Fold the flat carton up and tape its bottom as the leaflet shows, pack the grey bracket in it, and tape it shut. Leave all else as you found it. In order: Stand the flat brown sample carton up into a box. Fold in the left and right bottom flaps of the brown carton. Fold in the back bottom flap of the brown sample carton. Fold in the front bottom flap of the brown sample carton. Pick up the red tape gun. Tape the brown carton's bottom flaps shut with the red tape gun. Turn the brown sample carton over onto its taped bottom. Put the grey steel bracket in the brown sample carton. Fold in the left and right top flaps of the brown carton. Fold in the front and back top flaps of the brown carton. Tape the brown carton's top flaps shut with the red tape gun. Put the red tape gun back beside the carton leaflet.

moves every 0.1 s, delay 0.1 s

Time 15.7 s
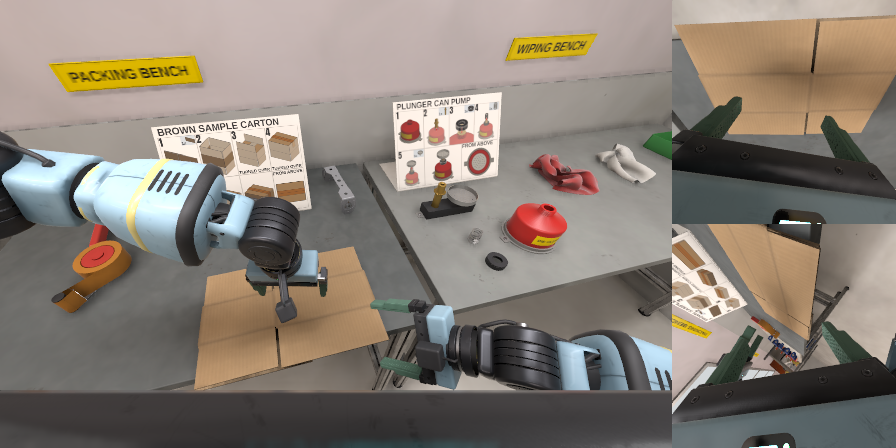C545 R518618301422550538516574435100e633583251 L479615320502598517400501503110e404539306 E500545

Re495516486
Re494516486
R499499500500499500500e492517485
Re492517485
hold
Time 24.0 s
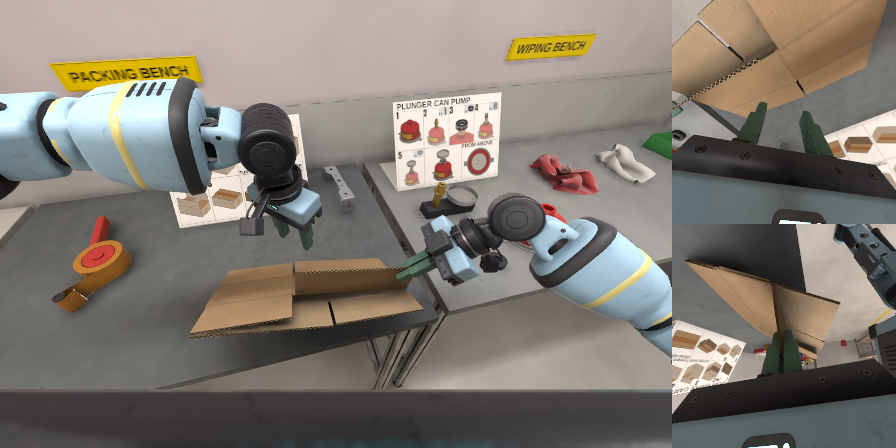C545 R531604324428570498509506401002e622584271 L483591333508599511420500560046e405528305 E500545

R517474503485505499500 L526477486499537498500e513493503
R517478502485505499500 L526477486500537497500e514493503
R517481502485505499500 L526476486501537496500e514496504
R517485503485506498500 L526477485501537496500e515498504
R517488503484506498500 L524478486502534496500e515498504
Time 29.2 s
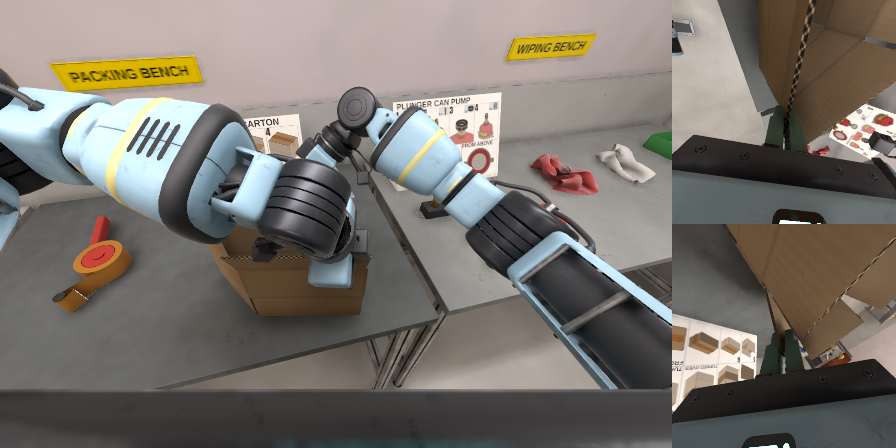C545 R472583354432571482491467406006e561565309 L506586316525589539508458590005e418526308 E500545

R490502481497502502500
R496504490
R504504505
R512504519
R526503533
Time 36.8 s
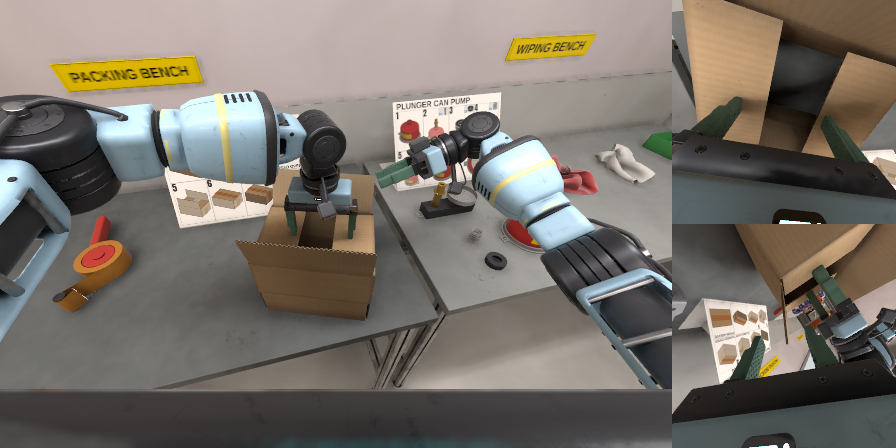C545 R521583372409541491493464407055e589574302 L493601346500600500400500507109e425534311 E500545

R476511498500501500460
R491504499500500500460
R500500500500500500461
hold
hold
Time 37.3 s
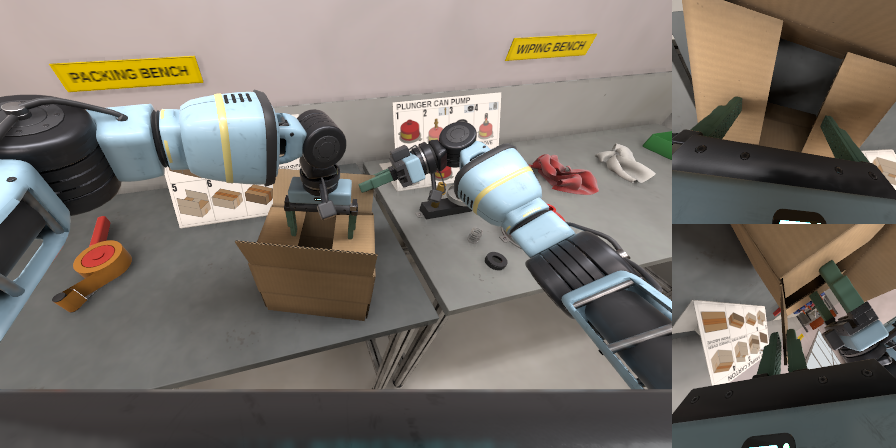C545 R513587371409540491493464407006e585576302 L493601346500600500400500507110e425534311 E500545

R501502502501500499500
hold
hold
hold
R501502496512499499500
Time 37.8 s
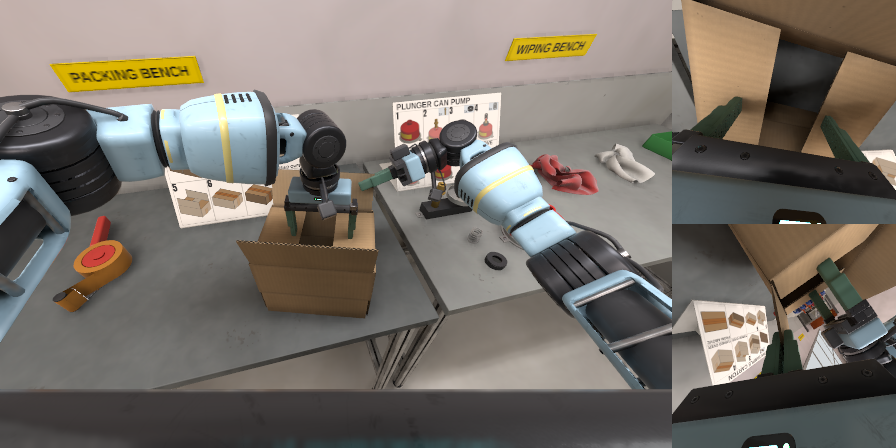C545 R513586371409541491493463407003e585576303 L493601346500600501400500507110e425534311 E500545

R500501491522499498500
R500502489526499498500
R500503489526498498500
R500505489526498498500
R500506489526498499500
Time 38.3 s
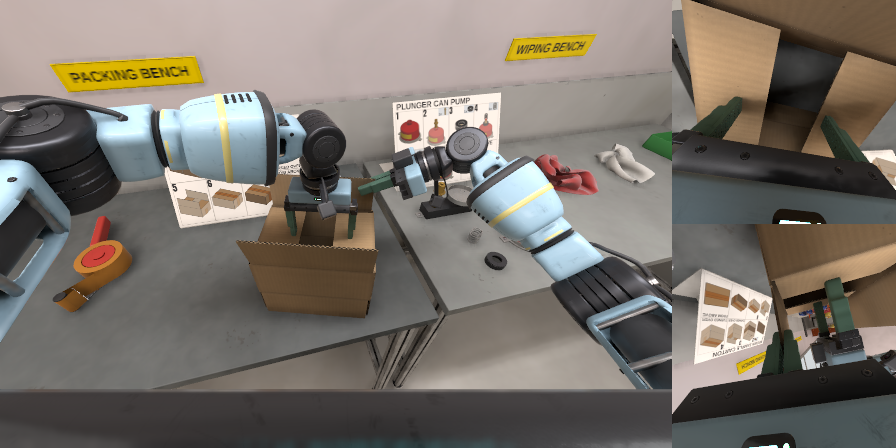C545 R513585366411544508491501400003e595582296 L493601346500600501400500507110e425534311 E500545

R500508490526498499500e517514481
R499509490526498499500
R499510490525498498500
R499510490525498498500
R499511491525498498500
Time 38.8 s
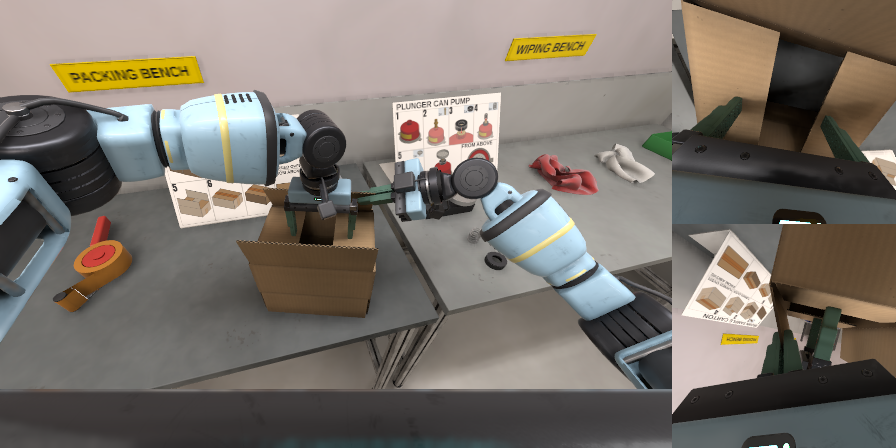C545 R512587360412539529492548413003e604589286 L493601346500600500400500507109e425534311 E500545

R499512492525498498500
R499513493524498498500
R499512494523498499500 L499499499
R499509496514498499500 L499480500
L499459500
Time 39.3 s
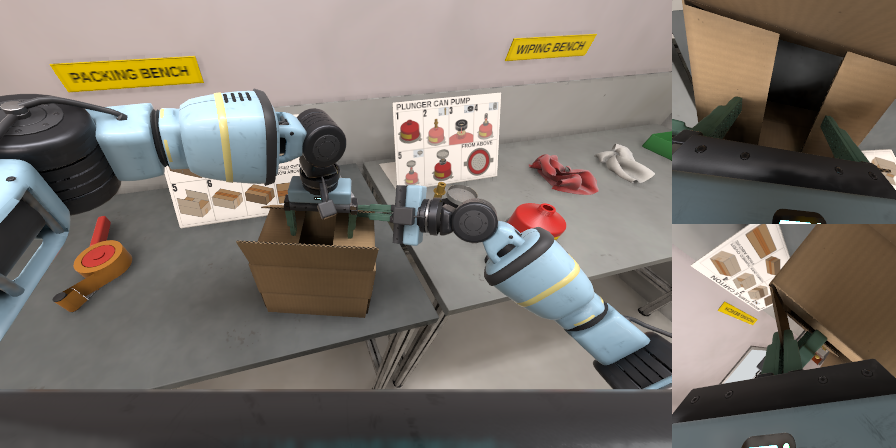C545 R512591355414525543495581442002e608597275 L493600346500600500400500507110e425534311 E500545

L500450500500503500500e498473495
L501454498500506499500e499475494
L502464496501512498500
L504472493503518498500
L506485490503525498500
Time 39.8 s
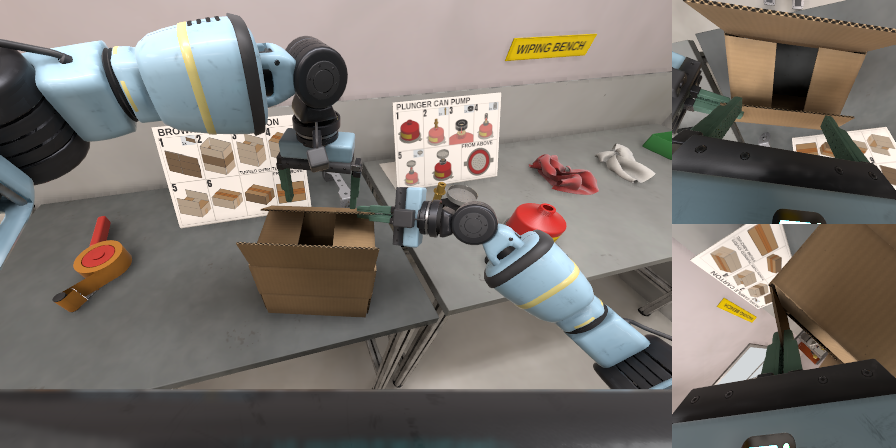C545 R512591355413525543495582442002e607598274 L494576344502600502402502521110e424522309 E500545

L508492487504531497500
L509498485505535497500e490500499
R500504501500500499500 L509500485507537497500e490500498
L509500485508537498500
L509498485508536499500
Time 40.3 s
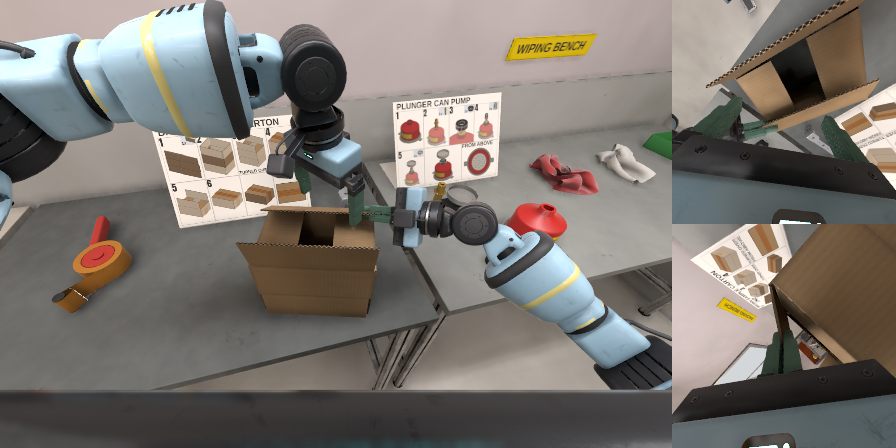C545 R512591355413525543495582443002e608598274 L498572336511599510434499575110e419521307 E500545

L509501485508536499500
L509500484509536499500
L509499484510536500500e494501499
L508503486510533501500e496501499
L505522492506521501500e497511502
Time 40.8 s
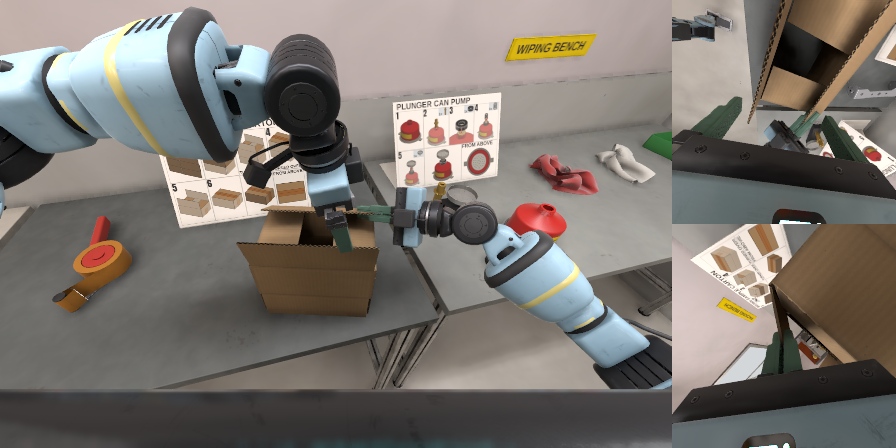C545 R512591355413525543495582443002e608598274 L503572327521596518496482598110e415523307 E500545

L502538499e499519505
L501526514
L502503527
R500504500 L502494528
L501498524500500500488
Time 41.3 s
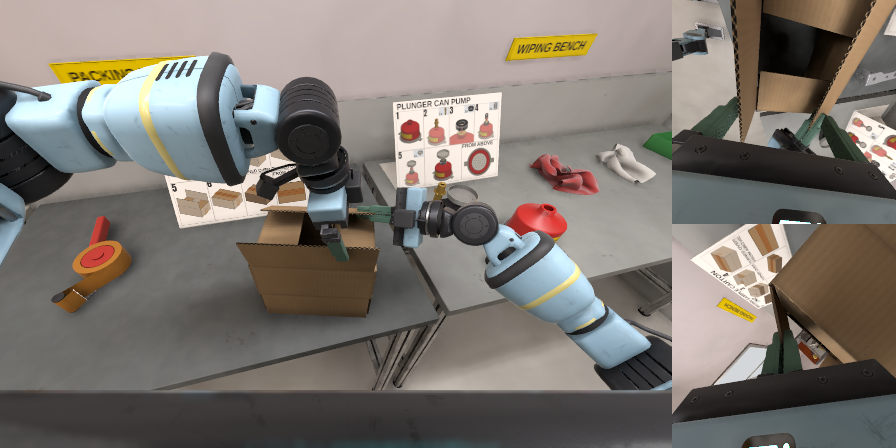C545 R512591355413525543495582443002e608598274 L504581333522596519508479598110e416529308 E500545

L501501520
L501504517501500500473
L502507515
L501509513503499499485
L501511511507499499500
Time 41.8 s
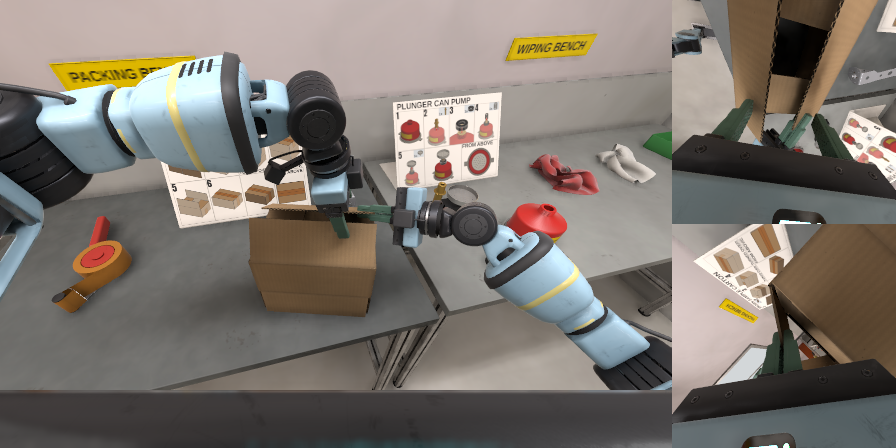C545 R512591355414525544495582443002e608598273 L505582342522596518508479597075e419531309 E500545

L500512510511499499492
L500514508512500499500
L500514508511500500496e497501499
L499514506509500500500
L499511504508500500500
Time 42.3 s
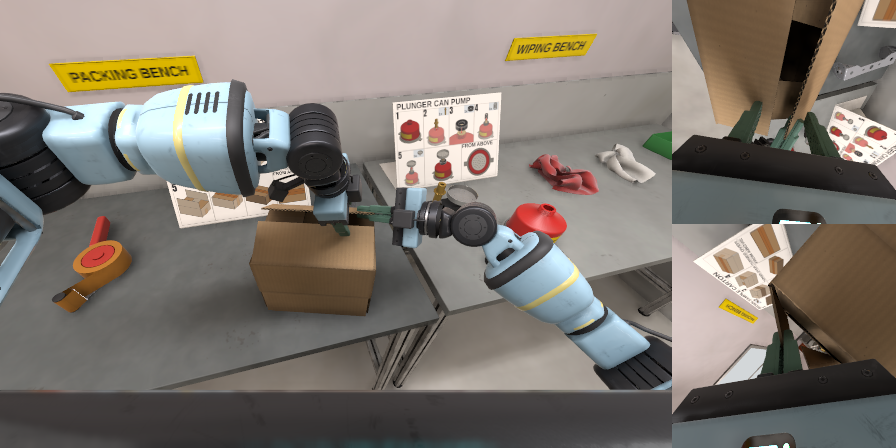C545 R512591355414525544495582443002e608598274 L506589346524591535507463593059e418533310 E500545

L499508502
R499504499499498500519 L499505501
R499504499500498500500
R502502498501499499500 L499503501
R518496490
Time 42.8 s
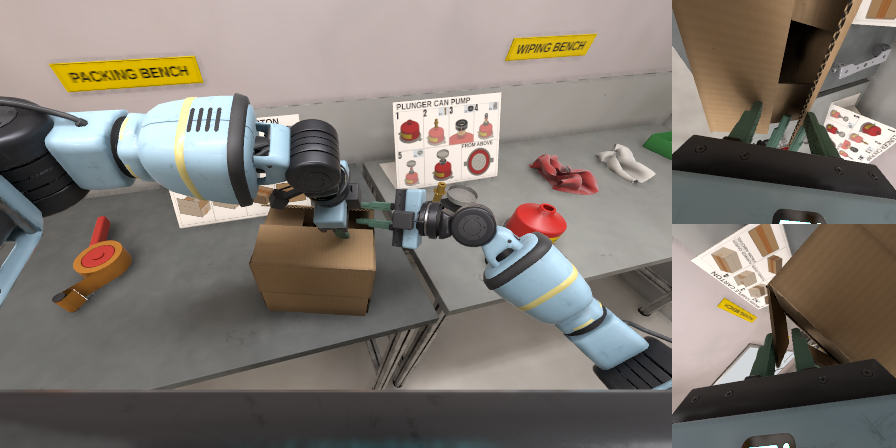C545 R512592355413525543495582444022e607599273 L505591346524589539507458591058e417534309 E500545

R535491482499501500540 L499503501499500500488
R541490483493504500540 L500508499493500501500
R536489489486508501540 L500514497485500501500
R531490495480512501540 L500518497481500501500
R528492498476515500540 L500520497480500502500
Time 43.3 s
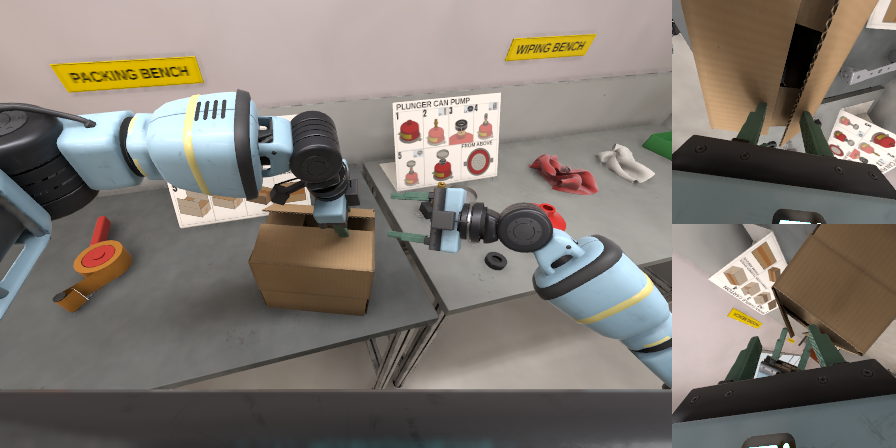C545 R529587348417531547489574433072e620592265 L505593346523594526508472596046e418535310 E500545

R526492500473517500531 L500520495480499502500
R524492502471518501500 L500519495481499502500
R523491502469519501500 L500514496488500501500
R524492501469520501500 L500506498495500500510
R523492500469519501500 L500489498
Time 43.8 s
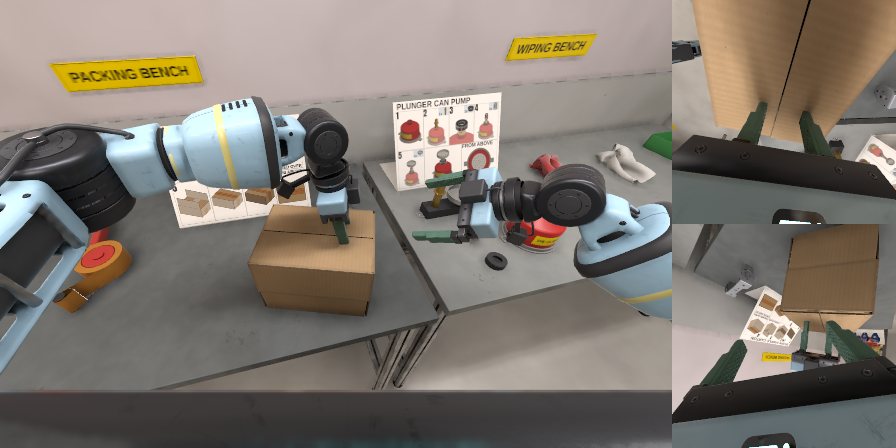C545 R543582348432556548462530412110e627581266 L505598345521598499508499600046e425542311 E500545

R521492499471518501500 L500473498499500500540e500483499
R513494500483511500500 L500466499500500500534
L500466500
R500501500499500500500 L501466500
L500468500
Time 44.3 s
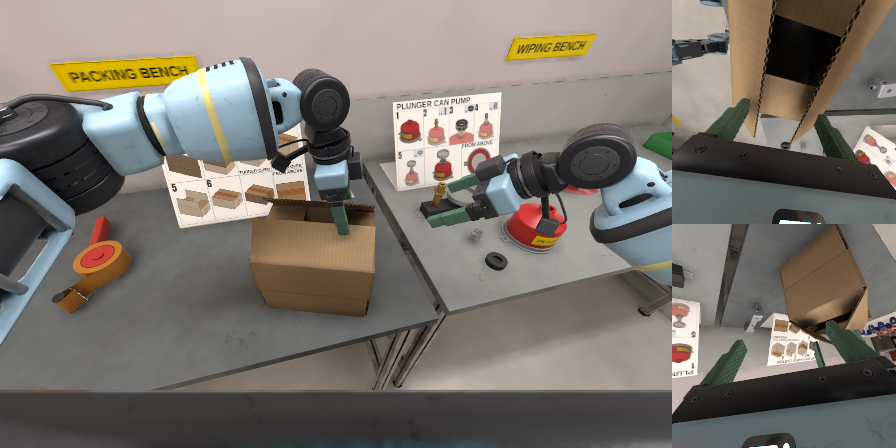C545 R550579347441570540444500417110e627575271 L505583345521598499508500600090e425535311 E500545

L500481499
L500494500
hold
hold
L478500494499492501500e478495496
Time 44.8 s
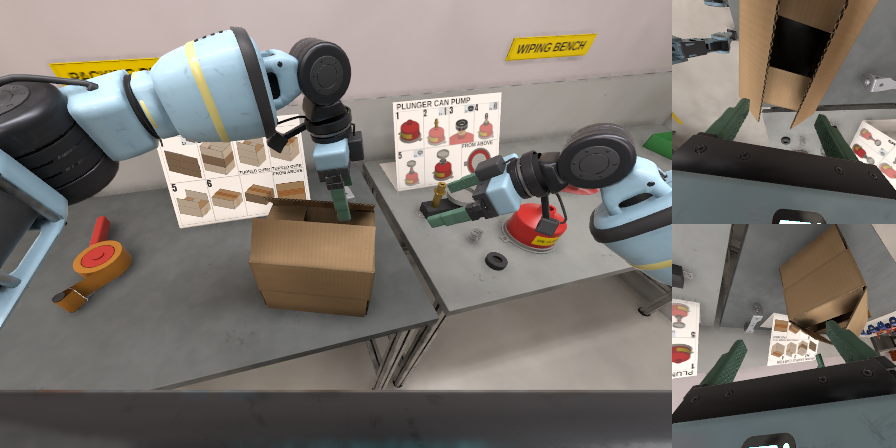C545 R550579347440570540444500417110e627575271 L505576345521598499508500600090e425531310 E500545

L456500488497484502500e457494490
L446500486497481502500e450496486
L446500485497481502500e452497483
L448501485496481502500e453499480
L448499486496481502500e456499477
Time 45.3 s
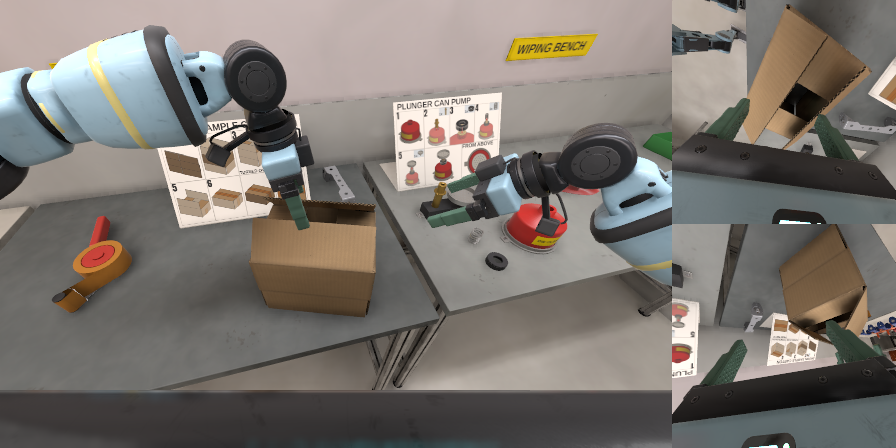C545 R550579347440570540444500417110e627575271 L482576338518598500478504598090e406528305 E500545

L447500486497480502500e458500475
L447501485497480502500e460501473
L448501485496481502500e462503472
L449499486496482502500e465502470
L449500486496482503500
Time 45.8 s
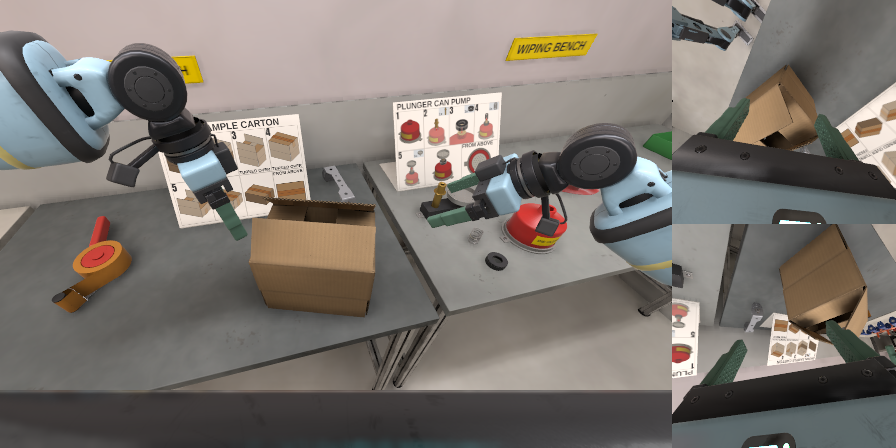C545 R550579347440570540444500417110e627575271 L453576330515599501444508583090e382529290 E500545

L448499487497481503470
L448500490497481502500
L448502493497481502500
L449504497497481502500
L449505501498481502500e485505473
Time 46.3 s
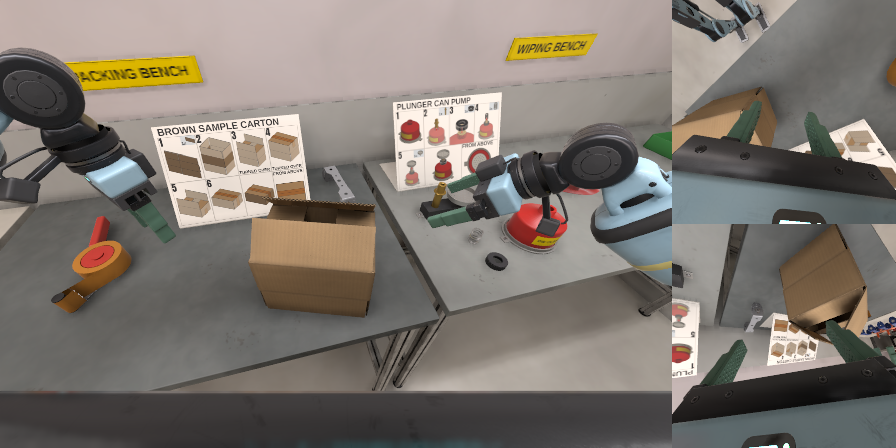C545 R550579347440570540444500417110e627575271 L424576325512599500418510557060e366532272 E500545

L448505504498481503500
L448505506498481503500
L447507507498481503500
L447506508499481502500
L448505507499481502500
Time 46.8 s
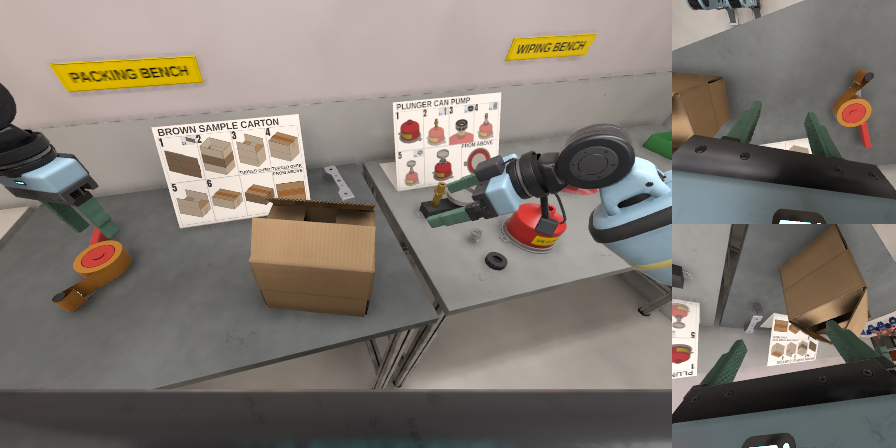C545 R550580347440570540444500417110e627575271 L395579329508600500403508523060e359536260 E500545

L448505507499480503500
L448506507499480503500
L448506507499481503500e499499498
L448506508500481503500e500498500
L448505508500481503500e502499505
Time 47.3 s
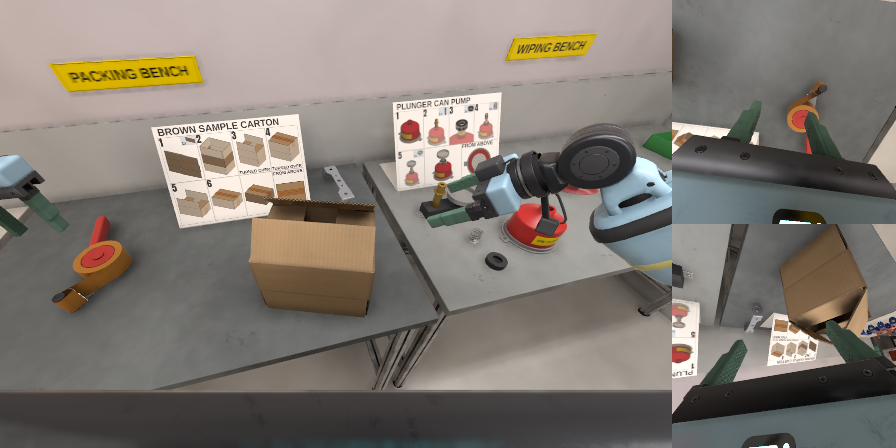C545 R550579347440570540444500417110e627575271 L366582332504600499401504485060e358538256 E500545

L448505507500481502500e503499509
L448505508500481502500
L447506508500480503500
L451504508500482503500
L471503505500489502500
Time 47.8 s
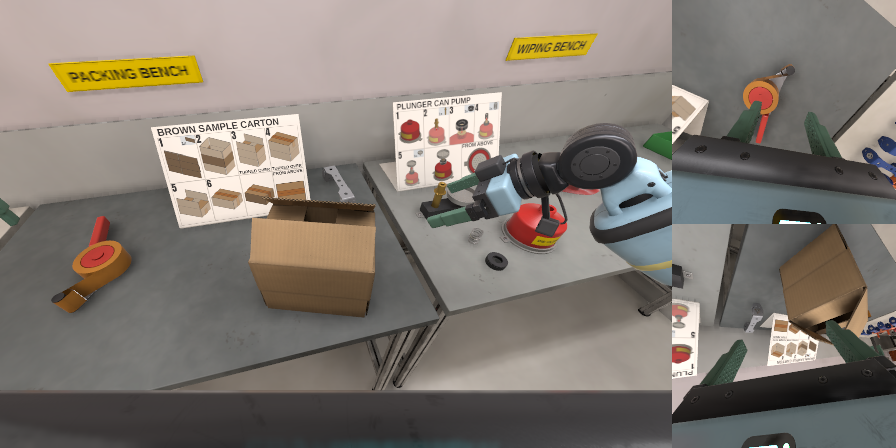C545 R550579347440570540444500417110e627575271 L337585336501600500413501450060e360537262 E500545

L491501503
hold
hold
hold
hold
B501502498
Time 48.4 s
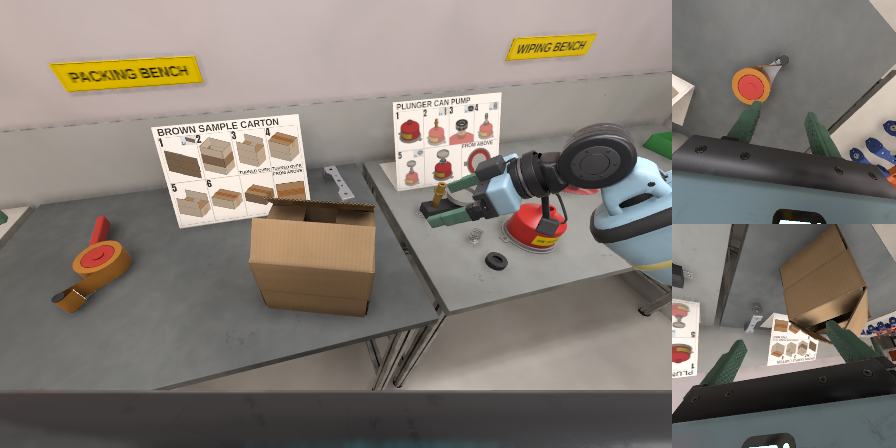C545 R550579347440570540444500417110e627575271 L332586337500600500417500445060e362537266 E500545

B503508492
B507515483
L498502501500500500500 B511522475
B513528470
B514530468
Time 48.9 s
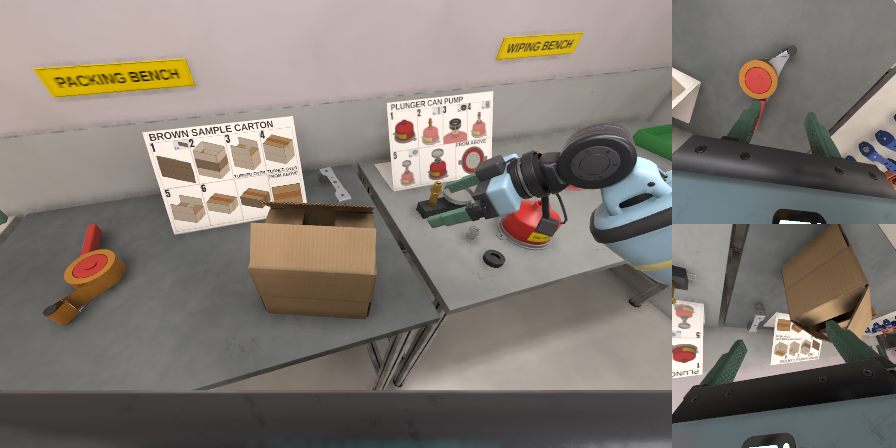C545 R550579347440569540444500417110e627575271 L332585337500600500417500445060e361537266 E500545

B514529468
B512526471
B509520477
B506513486
B503505494
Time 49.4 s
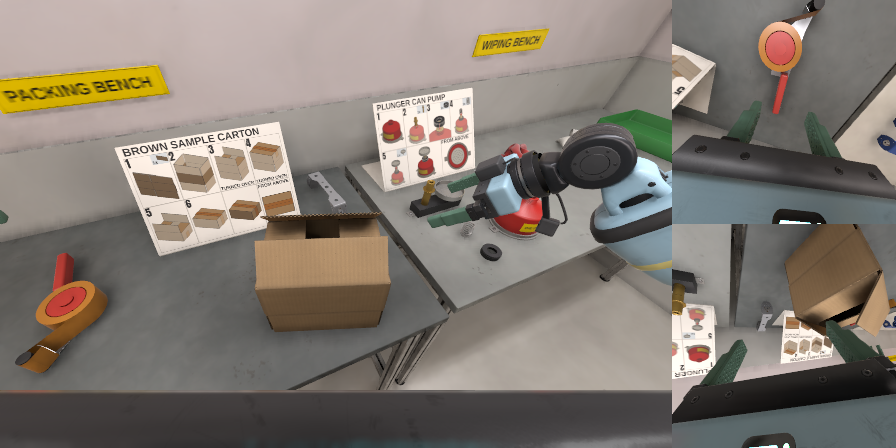C545 R550579347441570540444500417110e628575270 L332586337500600500417500445060e363537266 E500545

hold
R502500499
hold
hold
hold
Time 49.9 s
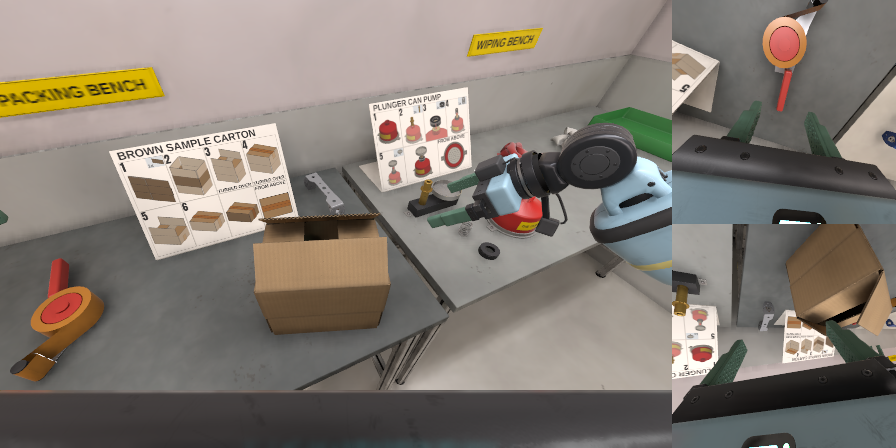C545 R550579347440569540444500417110e627575271 L332586337500600500417500445060e361537266 E500545

hold
hold
L499516500
L497533500
L496539499
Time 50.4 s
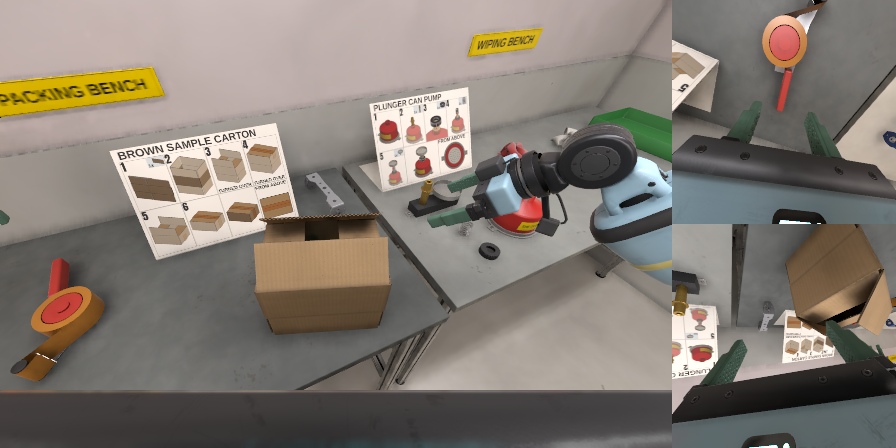C545 R550579347440569540444500417110e627575271 L332588337500600500417500445060e362538266 E500545

L497537500
L498537500
L498535500
L498521500
L499507500
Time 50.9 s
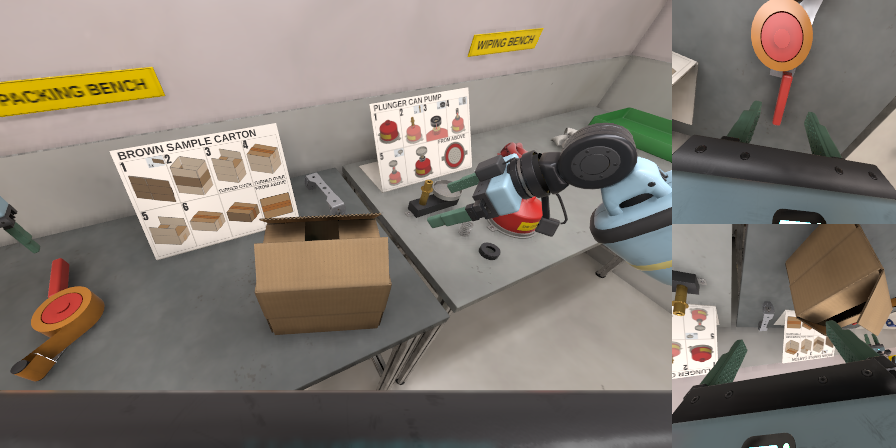C545 R550579347440570540444500417110e627575271 L330609337500600500417500445060e362546267 E500545

hold
hold
L499518499
L499536499
L499540500e505513508
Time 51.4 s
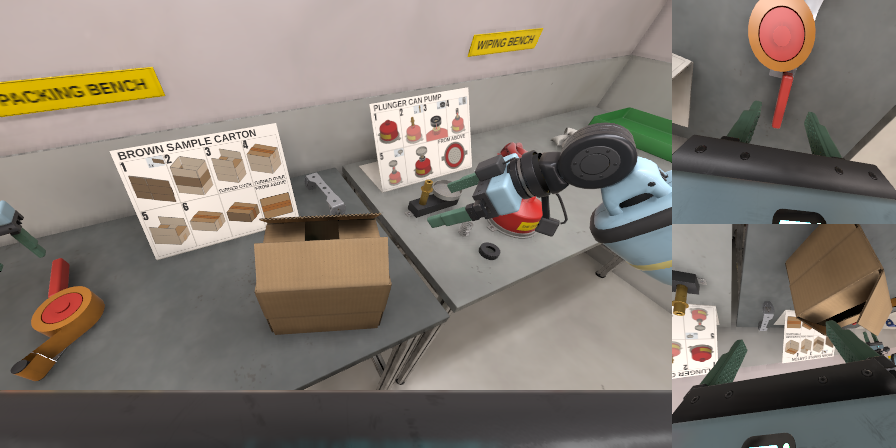C545 R550579347440570540444500417110e627575271 L330614337500600500417500445060e362548268 E500545

L500534501e506511508
L500529500
L500526499
L500525499
L500523501
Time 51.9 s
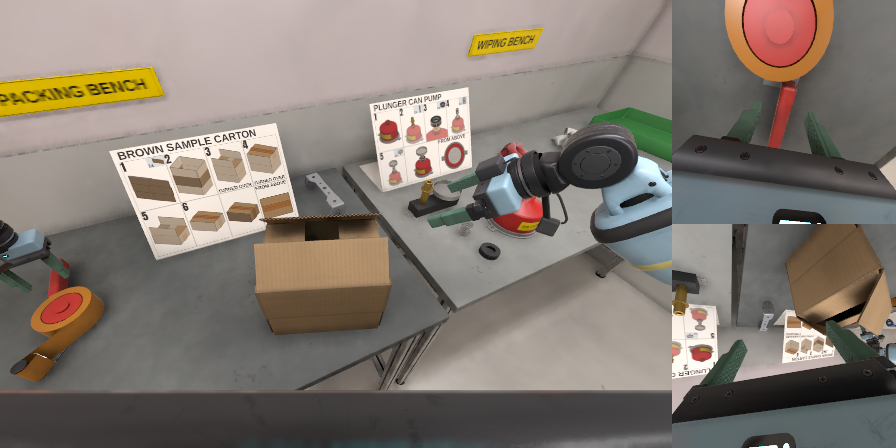C545 R550579347440570540444500417110e627575271 L330633336500600500417500445060e366555272 E500545

L500522501
L500520500
L500512499
hold
hold
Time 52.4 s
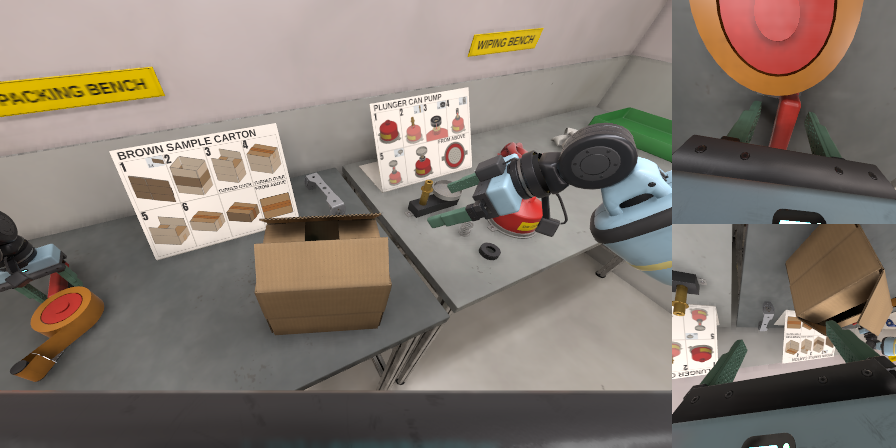C545 R550579347440570540444500417110e627575271 L330643336500600500417500445060e369562276 E500545

L500500500500500500460
L500500500500500500460
L500500501500500500460
L500500500500500500462
L500500500
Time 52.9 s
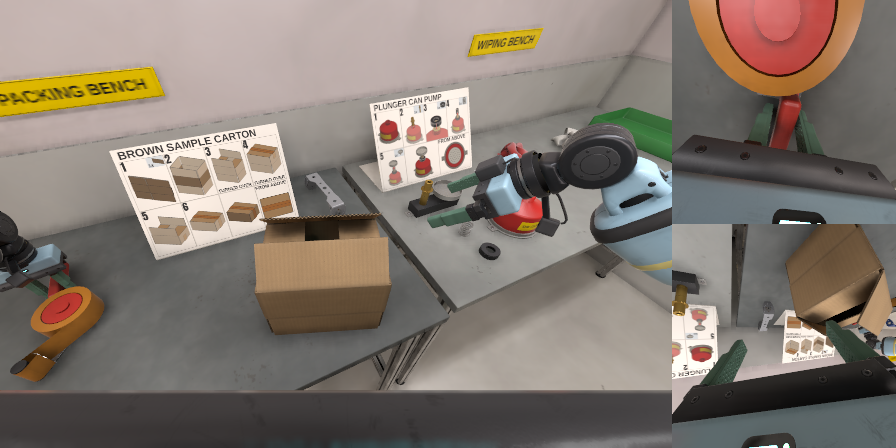C545 R550579347440570540444500417110e627575271 L330643336500600500417500445024e370562276 E500545

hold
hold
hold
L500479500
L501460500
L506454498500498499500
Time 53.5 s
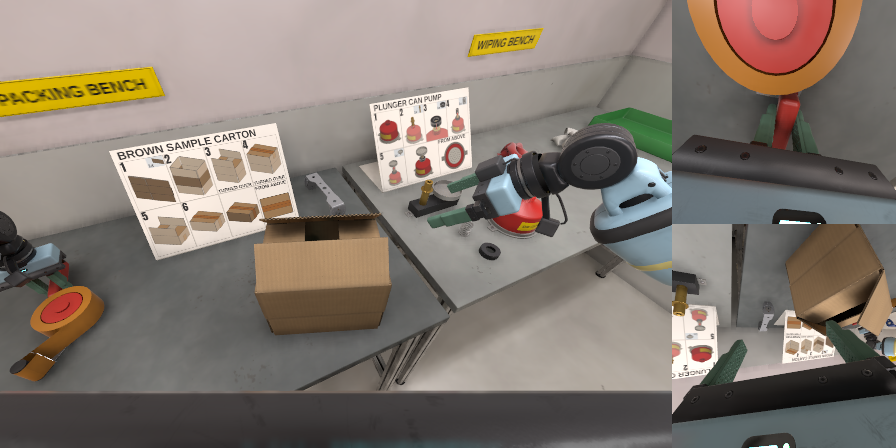C545 R550579347440570540444500417110e627575271 L330641336499600500417500445022e368560274 E500545

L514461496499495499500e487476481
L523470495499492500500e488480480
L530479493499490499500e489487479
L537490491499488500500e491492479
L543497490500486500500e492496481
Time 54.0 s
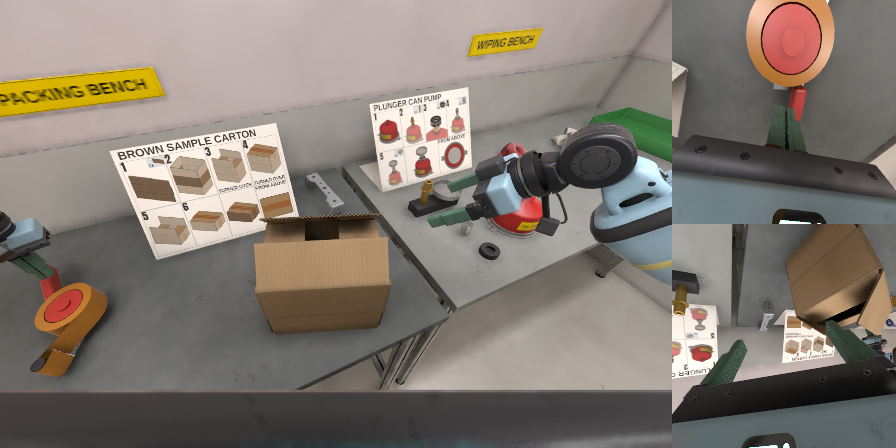C545 R550579347440569540444500417110e627575271 L339621335500600500423500436000e360548262 E500545

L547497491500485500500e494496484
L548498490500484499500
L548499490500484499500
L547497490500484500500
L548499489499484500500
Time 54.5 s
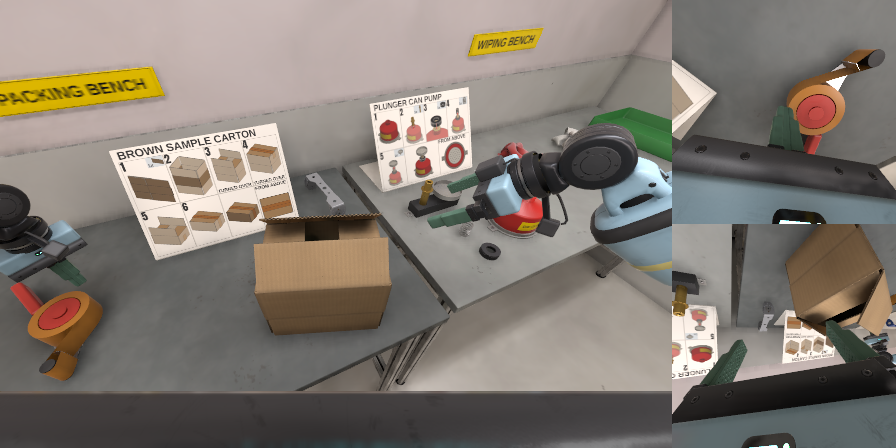C545 R550579347440570540444500417110e627575271 L364619329500600501444500417000e357546254 E500545

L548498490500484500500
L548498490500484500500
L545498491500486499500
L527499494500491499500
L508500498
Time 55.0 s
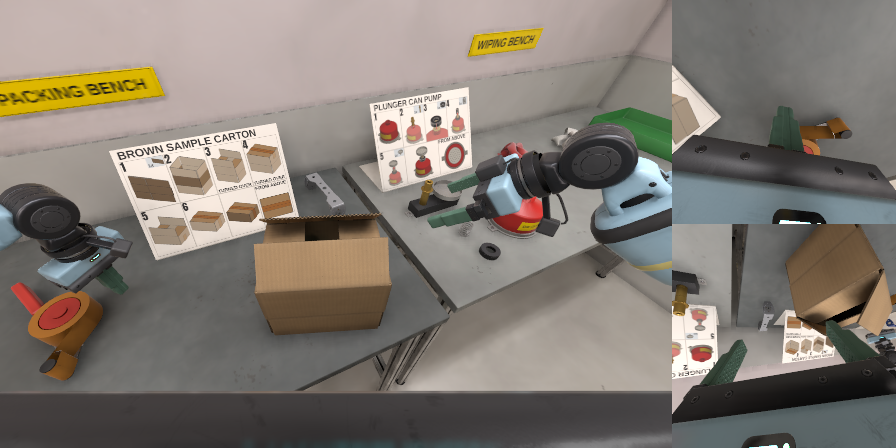C545 R550579347440570540444500417110e627575271 L390618323500600500470500404000e357547256 E500545

hold
hold
L480499501500503500540e498496493
L460497502500506500540
L451496502500506500540
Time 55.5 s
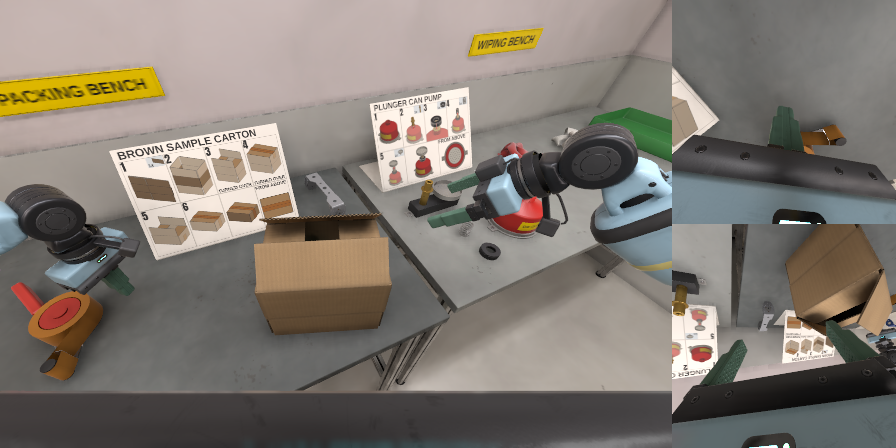C545 R550579347440570540444500417110e627575271 L389618323500600500472500404005e357546255 E500545

L452498501499507500540
L452496502500507500527
L453495502500506500500
L453496502500506500500
L452497502500507500500
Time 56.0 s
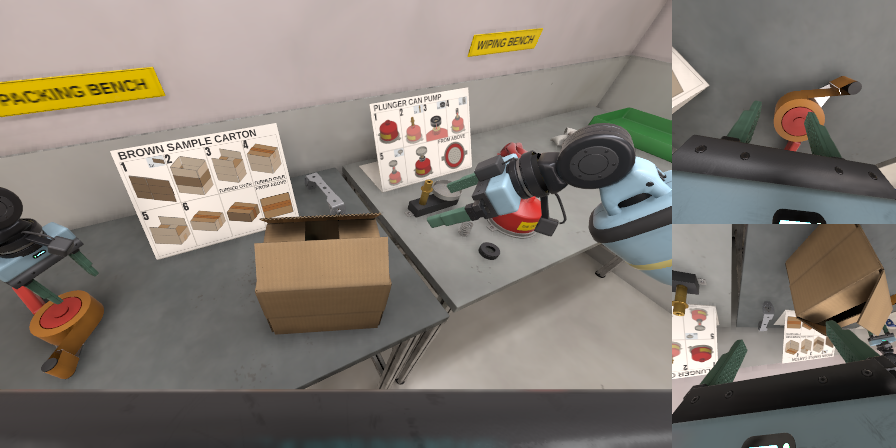C545 R550579347440570540444500417110e627575271 L365617324500600500461500408060e355546249 E500545

L452497502500507500500
L453496502500507500500
L453496502500507500500
L456496502500506501500e504497514
L473497502
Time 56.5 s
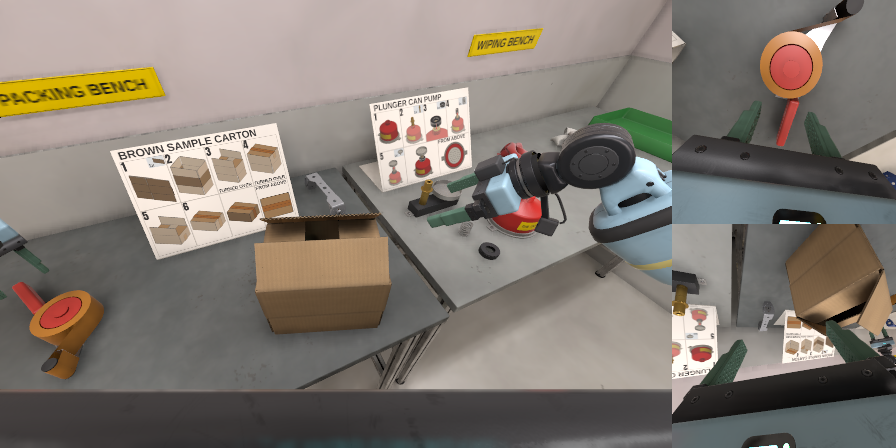C545 R550579347440570540444500417110e627575271 L336614326501600500448500414060e356547253 E500545

L491498501501501501500
hold
hold
hold
hold
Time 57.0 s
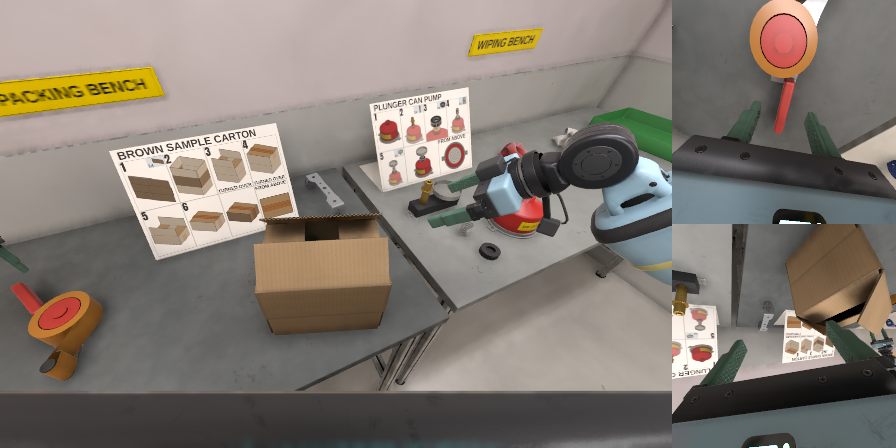C545 R550579347440570540444500417110e627575271 L329613325500600500446500416060e357546254 E500545

L500501501
hold
hold
hold
L497520499
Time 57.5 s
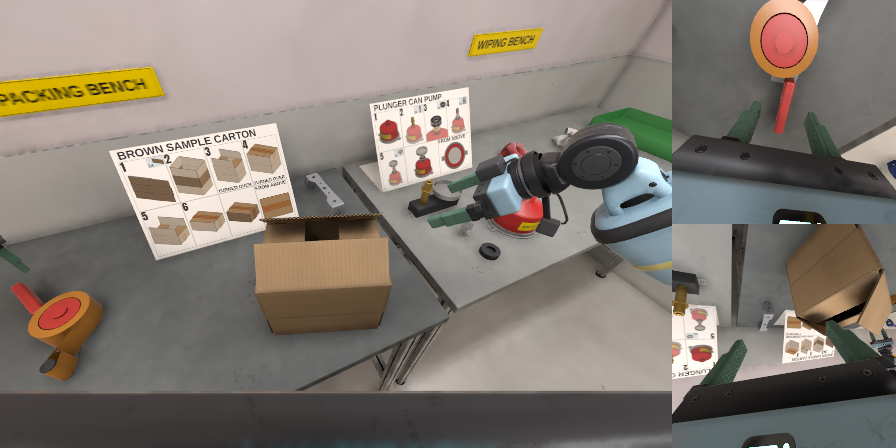C545 R550579347440570540444500417110e627575271 L329613326500600500446500416060e357546254 E500545

L493540498500499500500
L493543498
L496536499
L498531499
L499528499
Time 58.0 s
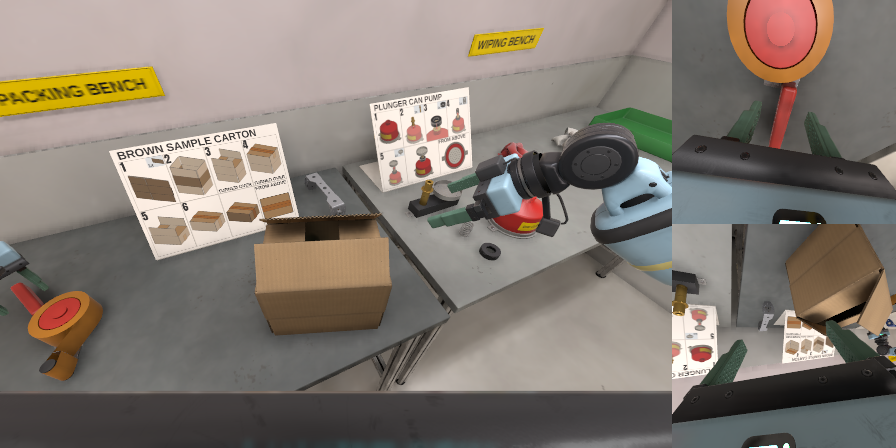C545 R550579347440570540444500417110e627575271 L327632325500600500447500415060e359551259 E500545

L499526500
L500524500
L500515500
hold
hold
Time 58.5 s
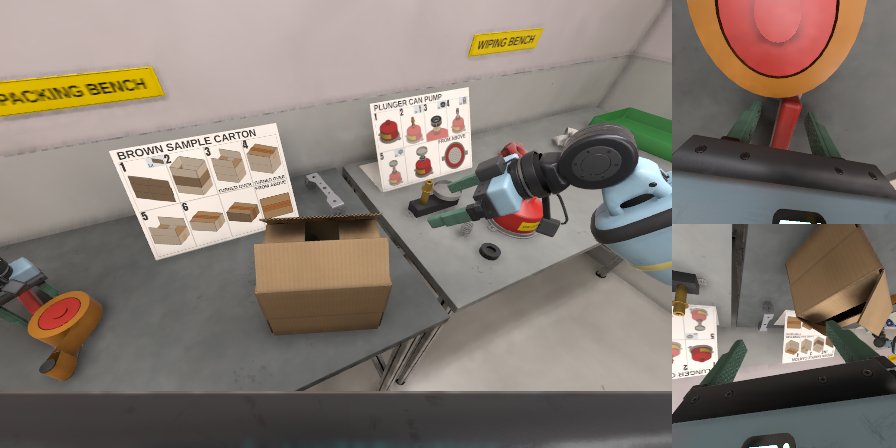C545 R550579347440570540444500417110e627575271 L326644325500600500447500415060e361557263 E500545

L500500500500500500460
L500500500500500500460
L500500500500500500460
L500500500500500500460
hold
